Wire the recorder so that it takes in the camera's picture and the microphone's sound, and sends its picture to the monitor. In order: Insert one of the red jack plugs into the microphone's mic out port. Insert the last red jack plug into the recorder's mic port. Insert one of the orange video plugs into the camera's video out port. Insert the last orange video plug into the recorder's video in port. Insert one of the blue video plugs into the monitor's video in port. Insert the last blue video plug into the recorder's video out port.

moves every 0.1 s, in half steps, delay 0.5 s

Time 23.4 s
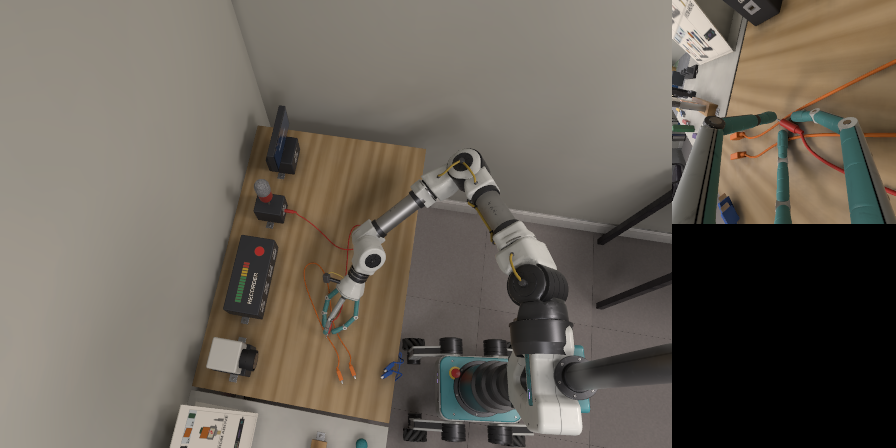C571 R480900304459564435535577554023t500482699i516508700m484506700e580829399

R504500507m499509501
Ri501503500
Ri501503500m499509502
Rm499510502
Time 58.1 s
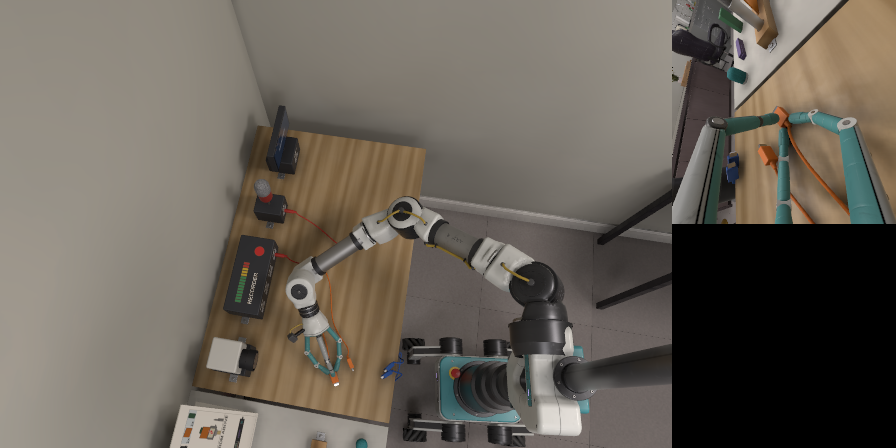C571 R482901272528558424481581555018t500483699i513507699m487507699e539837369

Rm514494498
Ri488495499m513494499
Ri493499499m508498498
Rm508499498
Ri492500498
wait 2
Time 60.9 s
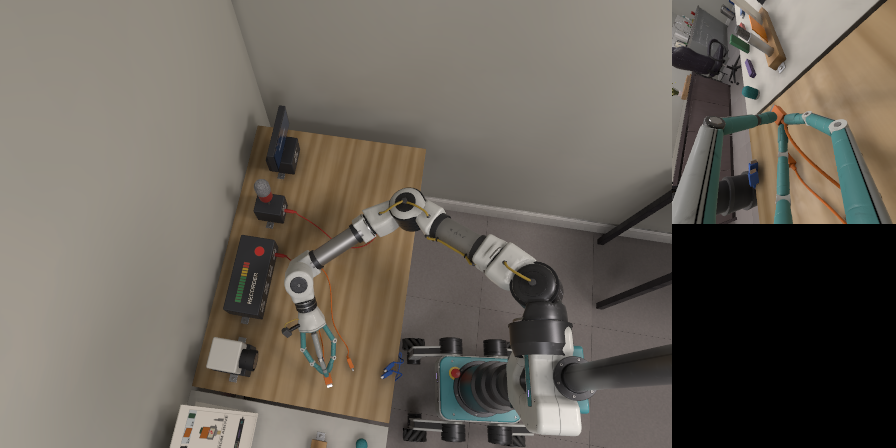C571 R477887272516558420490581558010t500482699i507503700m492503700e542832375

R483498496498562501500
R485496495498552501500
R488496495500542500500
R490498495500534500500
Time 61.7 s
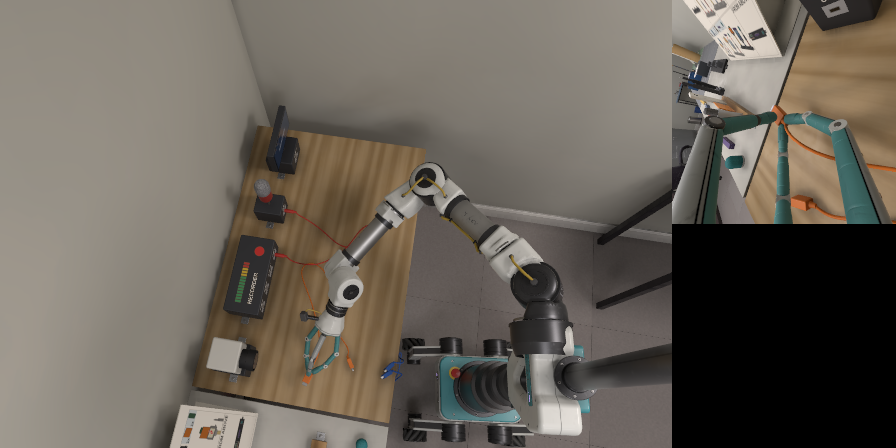C571 R467888273459558430530581550010t500482699i507503700m492503700e553822388

R488498495501534499500e501538492
R483498493500542500500e500558484
R479500494500552500500
R475498493501562502500
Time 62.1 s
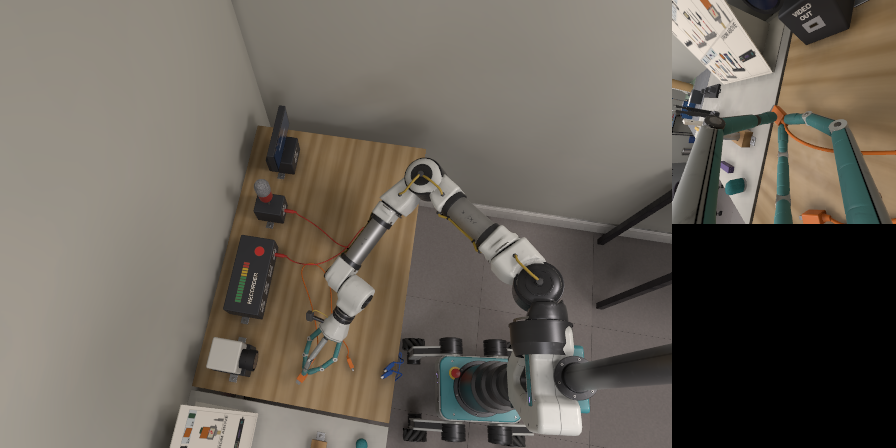C571 R464888273447558438538582543010t500482699i507503700m492503700e549815387

R469498492501566502500
R465498491501566502500e454568421
R464502489500564500500e432528414
R458504492500564500500e405472405
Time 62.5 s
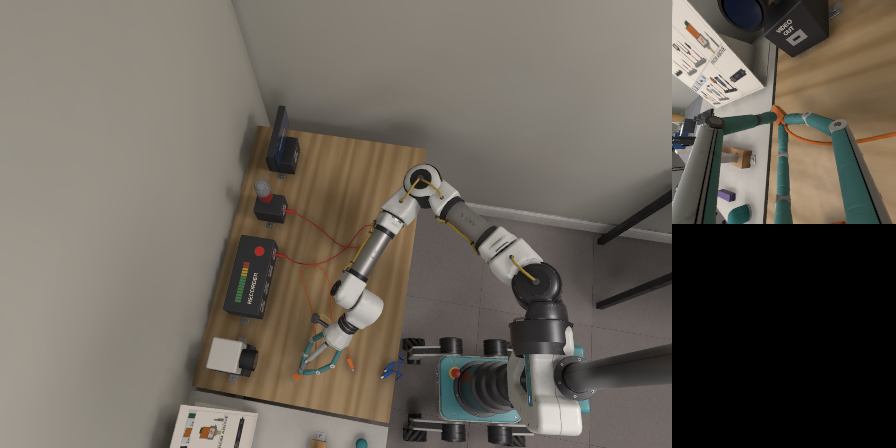C571 R461889273434558453548581533010t500482699i507503700m492503700e548825384

R449506494501562502500e399452394
R439506498501556502500e419464399
R435510502501544502500e446488414
R440510505500528500500e467488441
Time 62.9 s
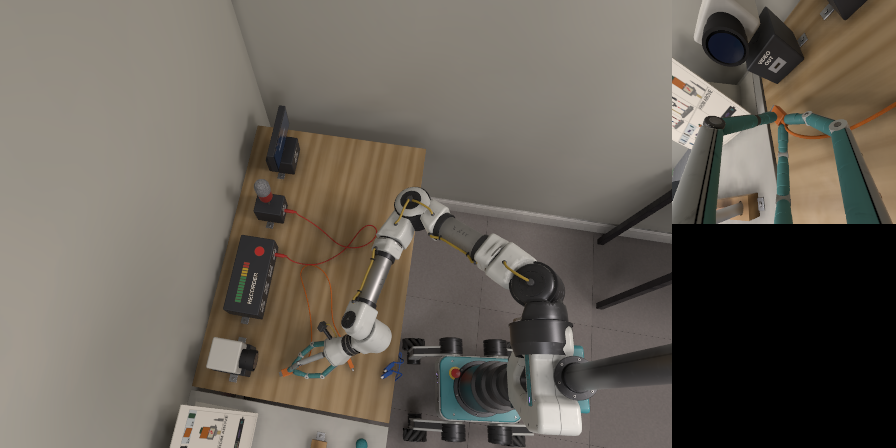C571 R454889274421558482557581511010t500482699i507503700m492503700e540837371

R450508507e477476467
R470504505500504500500e485474486
hold
hold
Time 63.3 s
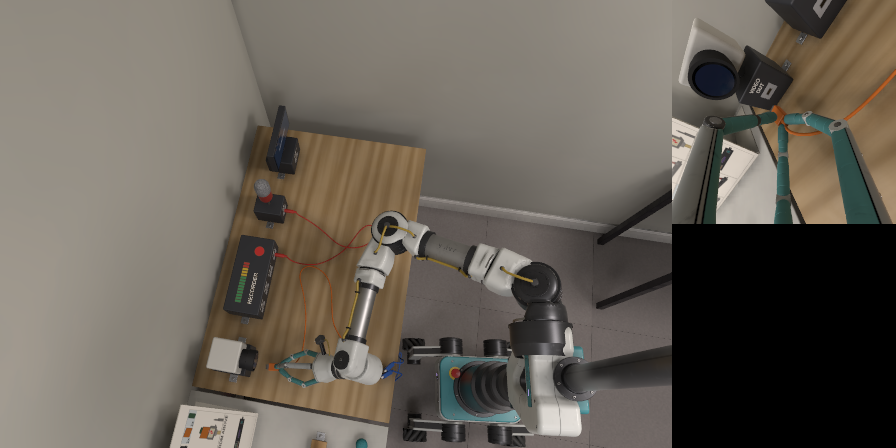C571 R443891275419558510557582491010t500482699i507503700m492503700e525831353

R502498499
hold
hold
R499500498502502499500
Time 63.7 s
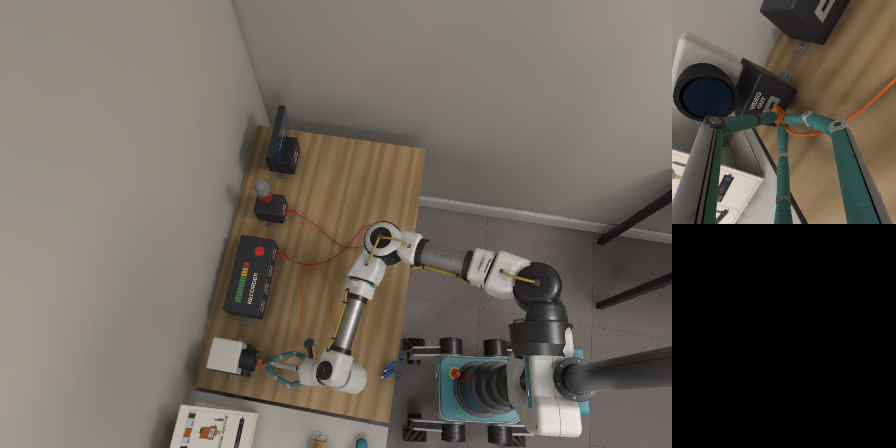C571 R436892276420558515556582488010t500482699i507503700m492503700e521827348

R493502498502504499500
R492502497
R493502498e493490492
R493498501e492480494
R493496501e490476495
R490494501e493482495
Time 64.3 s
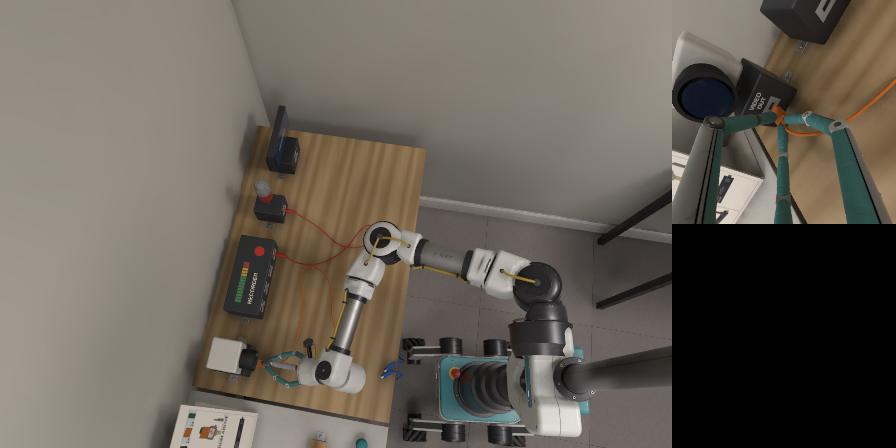C571 R436892277420558515557581488010t500482699i507503700m492503700e521827347

R489494502
R484490503
R484490503
R484492503i492495497m507495497
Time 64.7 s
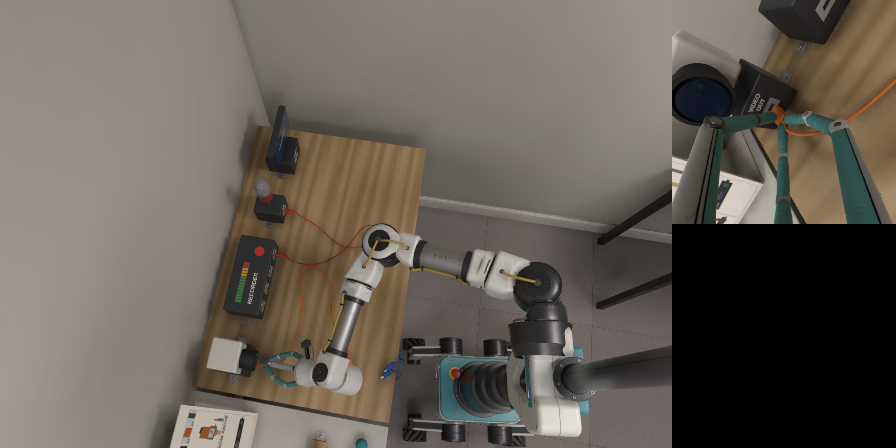C571 R434893277420558516557581487010t500482699i507503700m492503700e520824346

R487494503m507493497
Ri493493497
hold
hold
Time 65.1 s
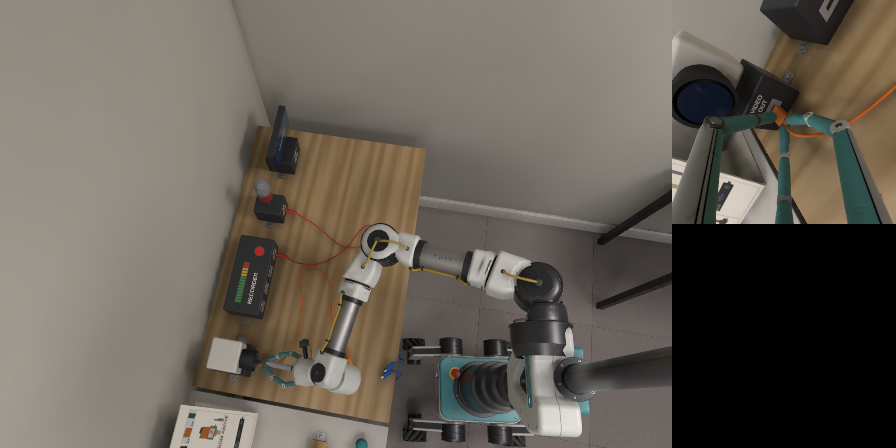C571 R433892277421559516557581487012t500482699i507506700m492506700e519823346

R486494505
R484492506
R481490509
R477490510
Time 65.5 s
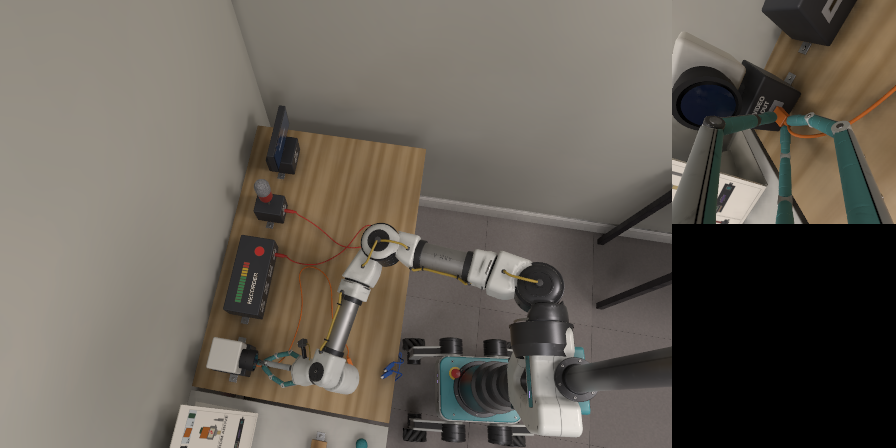C571 R433892277421559516558581487013t500482699i507507700m492507700e519822346

R478492509
R478492509
R478494509503502503500
hold
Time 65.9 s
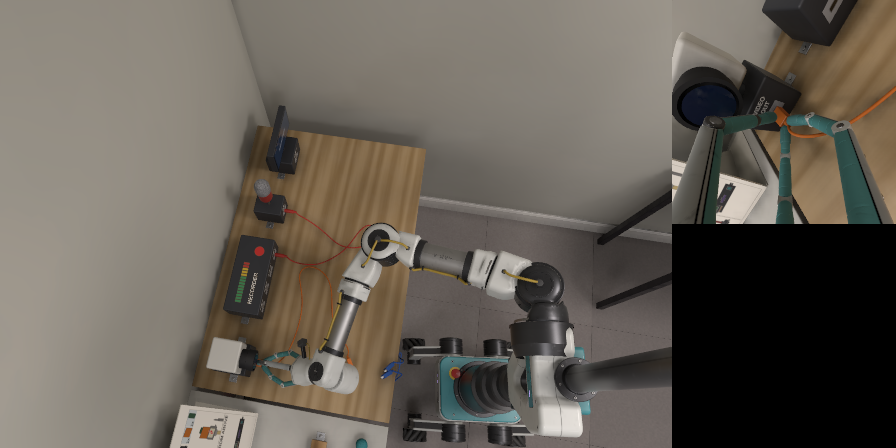C571 R432892277421559516558581487013t500482699i508507700m493507700e519822346

hold
hold
R486498505
R491502502
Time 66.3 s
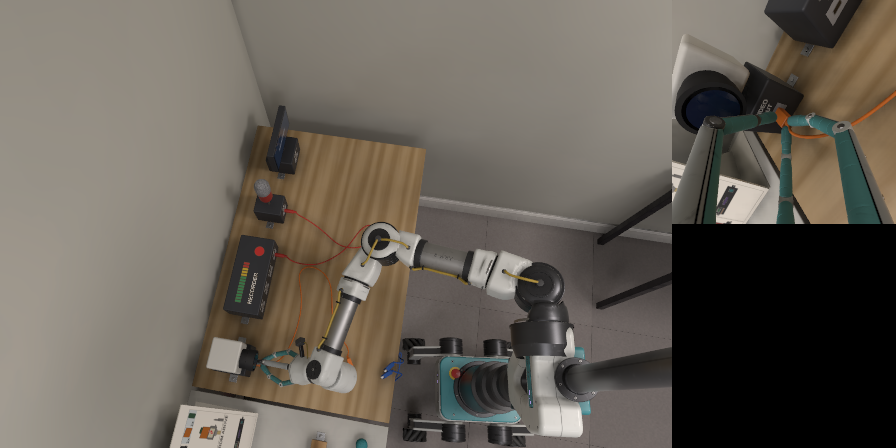C571 R431891278421559516558580487015t500482699i507509700m492510700e519822346

R497506500
R503506497
R506506498i492495498m507494498
R506502498
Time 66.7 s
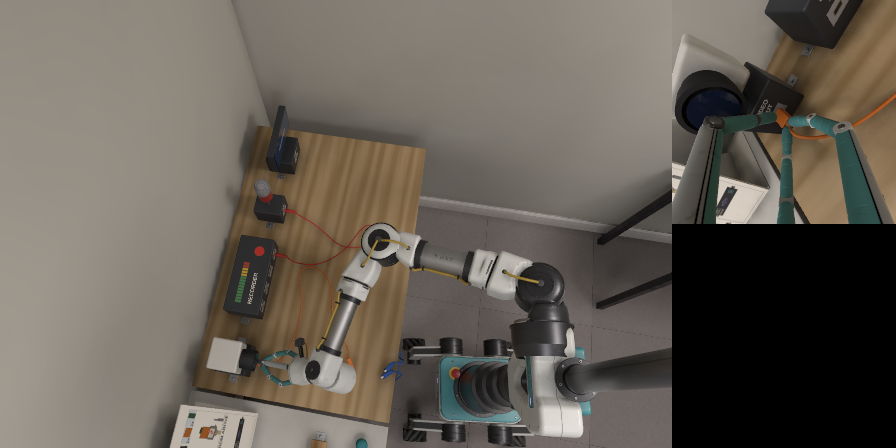C571 R431891278421560516558580488016t500482699i507509700m492510700e519822346

R506500498
hold
hold
Ri493500498m508499498
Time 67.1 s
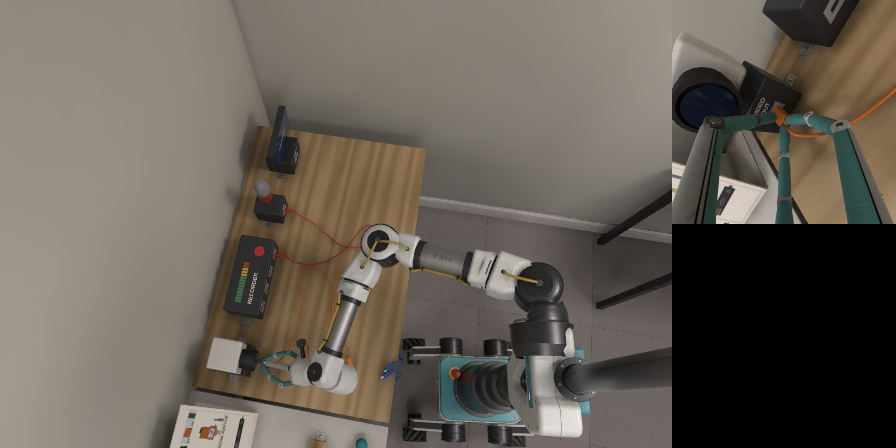C571 R432893277421559517557581488011t500482699i508503700m493504699e519823345

hold
Rt500502500i507506499m494506499
R505494496t500497500i513510499m487510499
R510486496t500491500i519514499m480514499
R524466494i512508500m487507500
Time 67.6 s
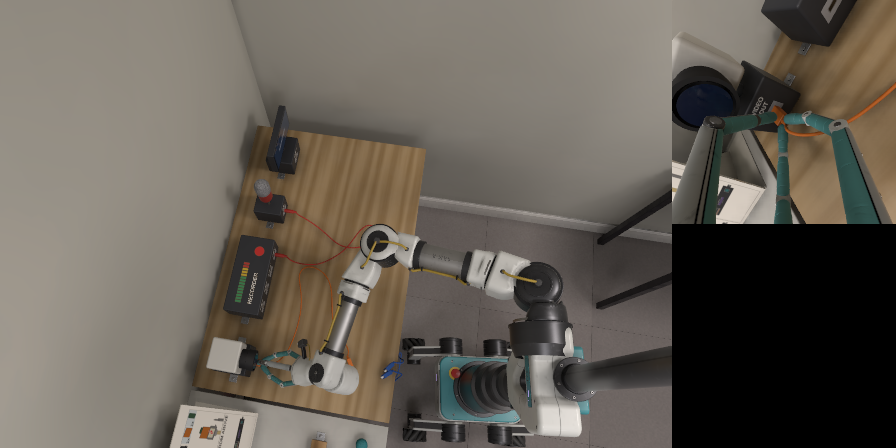C571 R432893277420558517557581488010t500482699i508502700m492503700e519823345

R540448494500496500500t500495500i504502500m496502500
R558440499502478496500
R570446510505460490500e533448591
R568460520505448488500e548444609
R561476524507442486500e560448610
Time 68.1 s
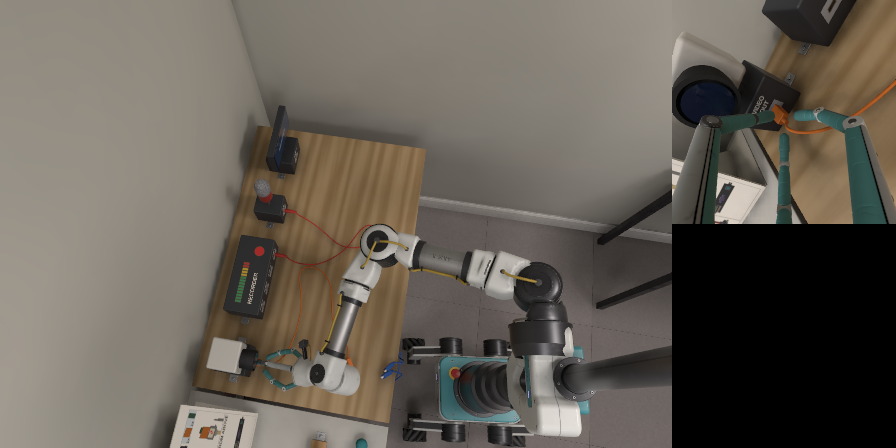C571 R434891277420558517557581488043t500475699i524515699m475515699e519822346

R552486523505440485500e567452606
R548490521505438485500e569452596
R547492520505438485500e568450586
R545492521505438488500
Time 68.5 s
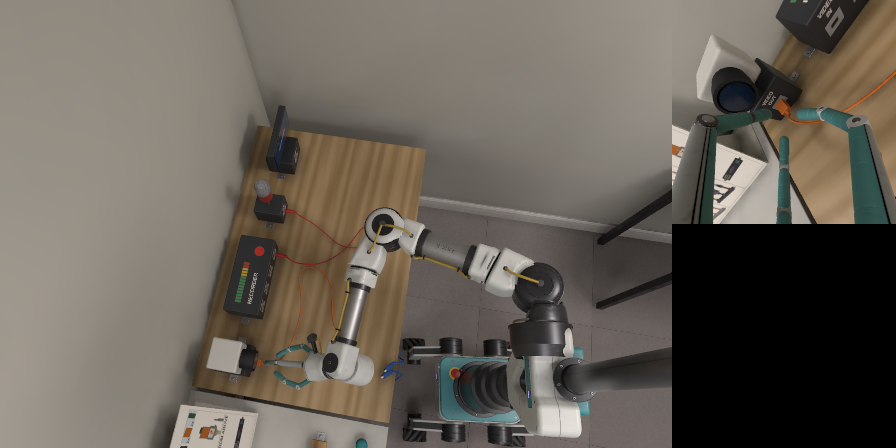C571 R445882277421561502561579501041t500474699i523514699m477514699e524814359

R545492521504438489500
R545492521502438490500
R543494521499440493500
R537494521498442494500
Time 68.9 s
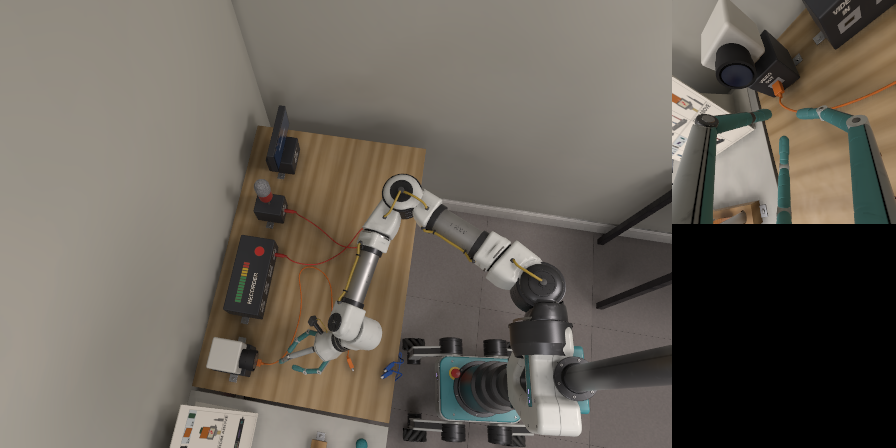C571 R455881280431569476563572528041t500474699i523514699m477514699e535806377

R536496519496442495500
R538498519495440497500e546562528
R543498518493436498500e540570521
R544500517492436499500
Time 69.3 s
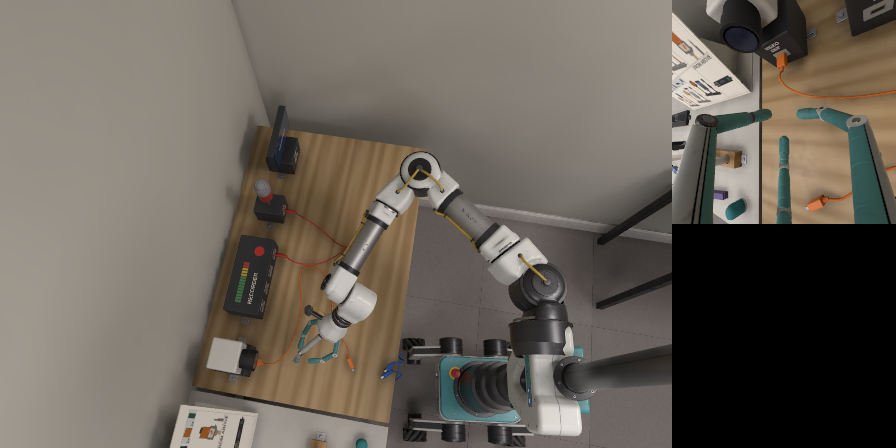C571 R464880283449574455552568552041t500474699i523514699m477514699e546799387

R546500516490436501500
R544502514489436502500
R545504511489436502500
R545510508489436502500
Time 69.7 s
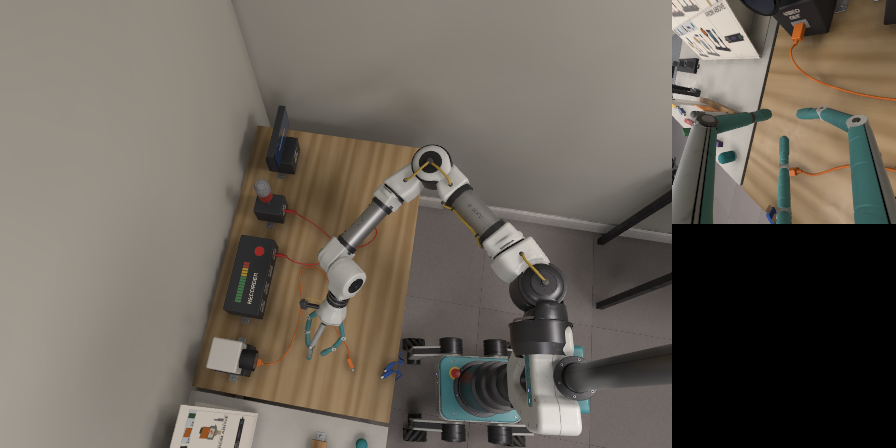C571 R472880286471574439532568566041t500474699i523514699m477514699e554807392

R546524497489440502500
R545540484491448502500
R535544477494462502500
R523540475
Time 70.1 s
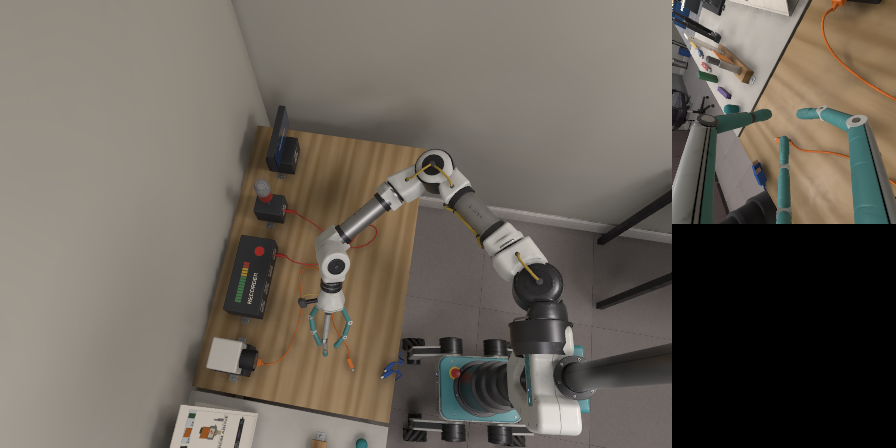C571 R482881289498569428505572569041t500474699i523514699m477514699e555815392

R513526481500492500500
hold
hold
R503498497
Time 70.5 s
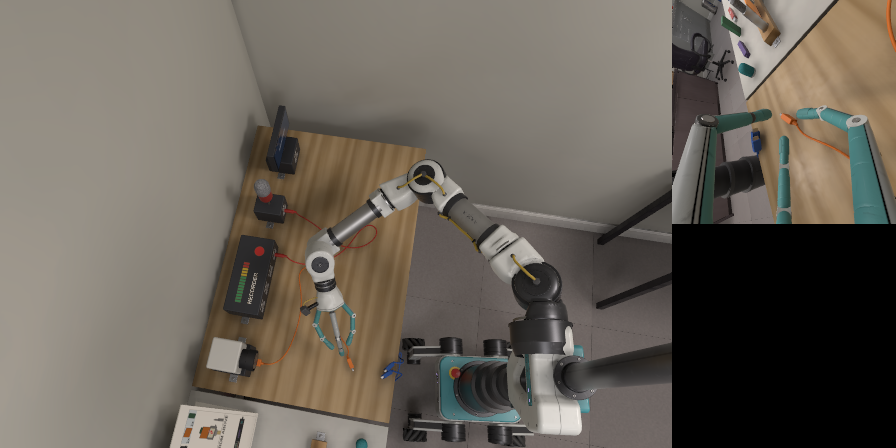C571 R491887287521565427482576562041t500474699i523514699m477514699e550821386

hold
hold
R508502488497488508500
R516508473493470519500e483510483
